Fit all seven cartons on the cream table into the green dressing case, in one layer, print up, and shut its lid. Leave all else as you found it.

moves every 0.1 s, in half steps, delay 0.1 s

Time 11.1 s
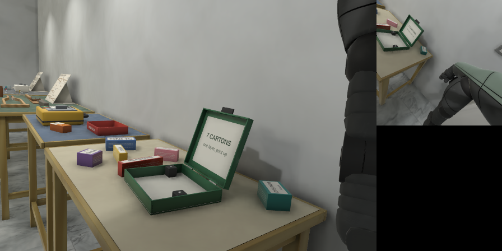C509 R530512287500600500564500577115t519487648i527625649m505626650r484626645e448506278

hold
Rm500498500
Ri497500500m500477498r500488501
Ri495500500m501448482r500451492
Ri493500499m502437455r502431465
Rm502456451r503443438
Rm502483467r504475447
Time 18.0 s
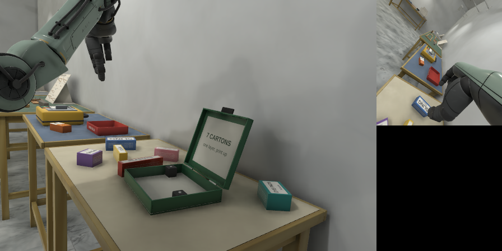C509 R431498467507596527457479588045t520512649i520600650m508552590r487548580e417507371

hold
hold
hold
hold
R514514505500506497500t500503500i500498500
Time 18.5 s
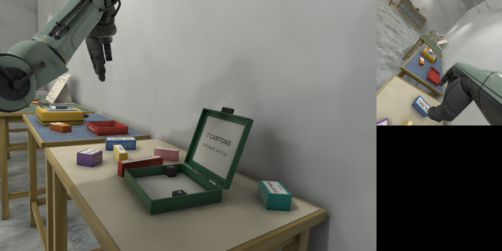C509 R431499467507596526457479588045t520512649i520600650m508552590r487548580e417507371

R530530509502512494500t500506500i500495500
R553550515501522491500t500509500i500492500
R571566520499530487500t500504500i500495500
R584580522499534484500t500504500i500495500
R592584523500536483500t500503500i500495500
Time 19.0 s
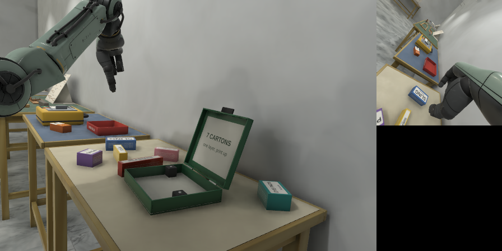C509 R442509470517596524469482593034t520520649i520593650m508552590r487548580e415509368

R595586518499536480500t500503500
R597584514498536482500t500503499i500496499
R598584510498536482500t501511498i501489498m500500497r500500497
R597584507497536481500t500499500i499500500m500501500r499500500
R589582506495532482500t499498501m500500501r500500501
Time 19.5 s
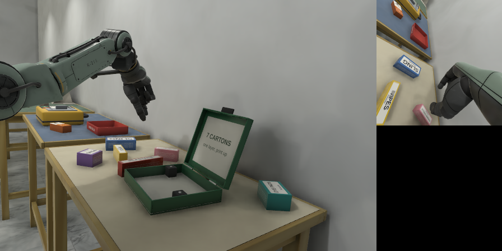C509 R469532475537592512500487599023t520526648i520585649m508552589r487548579e415510366

R575576504498528486500t499496501i499505501m500500502
R553560501497518490500
R530540499499510494500
R511520498
hold
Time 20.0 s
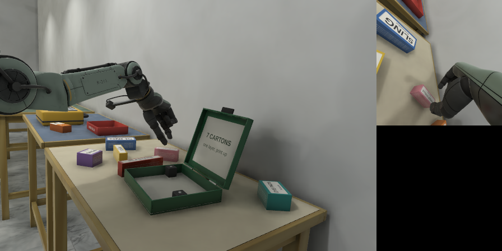C509 R487550475547588499520490598027t519524649i519588650m508552590r487548580e418508369

R500500500
hold
hold
hold
R499510502t500502500i500498500
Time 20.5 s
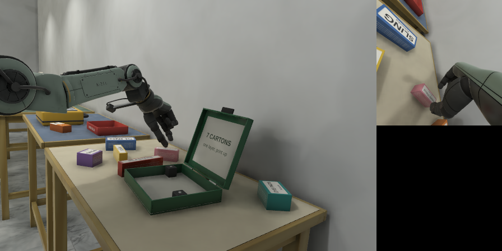C509 R487551475547588499520490597027t519524649i519588650m508552590r487548580e418508369

R499520502t500505499i500496499m500500499r500500499
R499528502500498497500t500502500i500498500m500501500r499500500
R499530502r499500500
R499530502m500500501r500500501
R499522502r501500500
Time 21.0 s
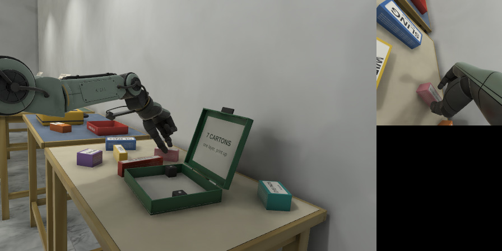C509 R487557475549587500519490598024t519527649i520586650m508553589r486548580e417508369

R500512500
hold
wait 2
Rt500504500i500496500
Rt500507500i501493500
Rt500510500i501490500
